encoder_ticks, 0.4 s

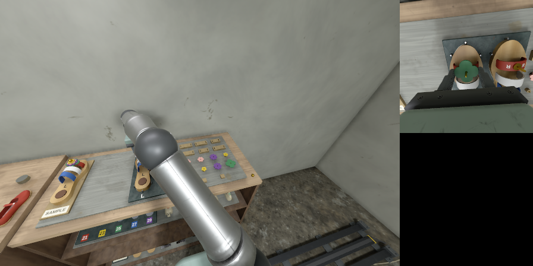R joints -40 44 -19 68 14 70 21, 598 311 92, 1 1 -100, 1 -100 -1, 55. Torso joints 463. Base. Camera 17 129 624, 77 -19 -60, -24 -97 0
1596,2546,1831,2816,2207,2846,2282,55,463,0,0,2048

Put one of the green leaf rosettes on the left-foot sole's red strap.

1596,2545,1831,2816,2206,2846,2282,65,463,0,0,2048
